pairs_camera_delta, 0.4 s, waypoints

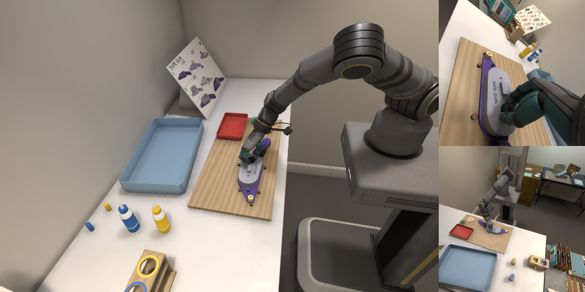R 115 48 858, 9 74 66, -86 40 -32, 20, tips 12 22 104, 17 53 105, 3 55 105. Base. Camera 662, -9 -75 -65

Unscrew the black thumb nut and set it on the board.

position x=+2 y=-1 z=+2 rotation rx=-6.3 ry=-45.9 rz=-40.3 grip=-16 thumb thumb_x=+0 thumb_y=+8 thumb_z=-2 index index_x=+1 index_y=-3 index_z=-1 middle middle_x=+1 middle_y=-2 middle_z=-1 | base forward=+0 left=+0 turn_left=+0.0
